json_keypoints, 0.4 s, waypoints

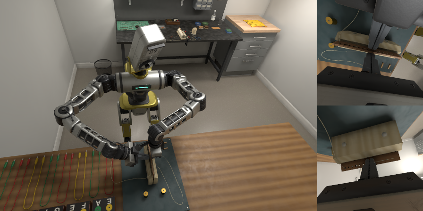R 486 -26 956, 1 82 -58, -100 2 0, 1. L 487 13 964, 0 -1 -100, -100 2 0, 1. Base. Camera 915 -106 1808, -67 19 -72, 20 98 7
{"right": {"points": [484.8, -124.4, 1025.2, 496.4, -26.4, 956.1, 475.7, -26.1, 956.2]}, "left": {"points": [486.7, 13.4, 1084.4, 476.3, 12.7, 964.4, 497.1, 12.4, 964.4]}, "base": [0.0, 0.0, 0.000]}

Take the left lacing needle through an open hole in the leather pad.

{"right": {"points": [484.7, -124.4, 1025.2, 495.9, -26.4, 956.1, 475.9, -26.1, 956.2]}, "left": {"points": [486.9, 13.4, 1084.3, 471.6, 12.8, 964.3, 502.4, 12.3, 964.3]}, "base": [-0.1, 0.0, 0.000]}
